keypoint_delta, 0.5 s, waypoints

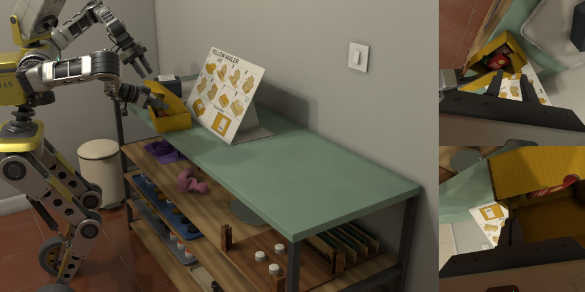R -226 645 1812, 85 45 25, -28 0 96, 2. L -316 564 1993, 50 86 -11, 49 -18 85, 36. Base. Camera 751, -1 41 91, 100 3 0

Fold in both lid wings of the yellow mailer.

R501502499498503504500503496 L602493413403547486339519537 B500500500
